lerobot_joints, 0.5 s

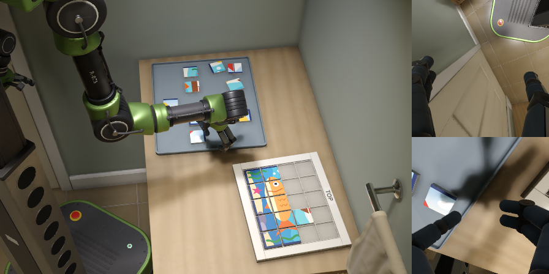R joints 41 -2 85 35 -101 64, 367 -390 864, 0 -1 -100, -24 -97 1, 50, tips 0 -34 132, 12 33 133, -12 33 133. L joints 3 -44 123 0 -108 0, 156 226 914, 21 1 -98, -98 -5 -21, 126, tips 0 75 145, 12 -74 147, -12 -74 147. Torso joints 801. Base. Camera -559 -908 2253, 53 31 -79, 51 -86 0
{"right_j1.pos": 41.1, "right_j2.pos": -2.2, "right_j3.pos": 85.4, "right_j4.pos": 35.1, "right_j5.pos": -101.3, "right_j6.pos": 64.1, "right_grip.pos": 40, "right_thumb_x.pos": 0.0, "right_thumb_y.pos": -34.3, "right_thumb_z.pos": 131.9, "right_index_x.pos": 11.5, "right_index_y.pos": 32.9, "right_index_z.pos": 132.6, "right_middle_x.pos": -11.5, "right_middle_y.pos": 33.4, "right_middle_z.pos": 132.5, "left_j1.pos": 3.4, "left_j2.pos": -43.7, "left_j3.pos": 123.4, "left_j4.pos": -0.3, "left_j5.pos": -107.6, "left_j6.pos": -0.4, "left_grip.pos": 100, "left_thumb_x.pos": 0.0, "left_thumb_y.pos": 75.2, "left_thumb_z.pos": 145.4, "left_index_x.pos": 11.5, "left_index_y.pos": -74.1, "left_index_z.pos": 146.5, "left_middle_x.pos": -11.5, "left_middle_y.pos": -74.1, "left_middle_z.pos": 146.5, "t1.pos": 800.9, "forward.pos": 0.0, "left.pos": 0.0, "turn_left.pos": 0.0}

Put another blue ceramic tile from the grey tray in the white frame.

{"right_j1.pos": 15.4, "right_j2.pos": 8.6, "right_j3.pos": 68.6, "right_j4.pos": 25.5, "right_j5.pos": -108.3, "right_j6.pos": 41.0, "right_grip.pos": 40, "right_thumb_x.pos": 0.0, "right_thumb_y.pos": -34.5, "right_thumb_z.pos": 132.0, "right_index_x.pos": 11.5, "right_index_y.pos": 33.1, "right_index_z.pos": 132.7, "right_middle_x.pos": -11.5, "right_middle_y.pos": 33.1, "right_middle_z.pos": 132.7, "left_j1.pos": 3.4, "left_j2.pos": -43.7, "left_j3.pos": 123.5, "left_j4.pos": -0.3, "left_j5.pos": -107.6, "left_j6.pos": -0.4, "left_grip.pos": 100, "left_thumb_x.pos": 0.0, "left_thumb_y.pos": 75.2, "left_thumb_z.pos": 145.4, "left_index_x.pos": 11.5, "left_index_y.pos": -74.1, "left_index_z.pos": 146.5, "left_middle_x.pos": -11.5, "left_middle_y.pos": -74.1, "left_middle_z.pos": 146.5, "t1.pos": 800.9, "forward.pos": 0.0, "left.pos": 0.0, "turn_left.pos": 0.0}
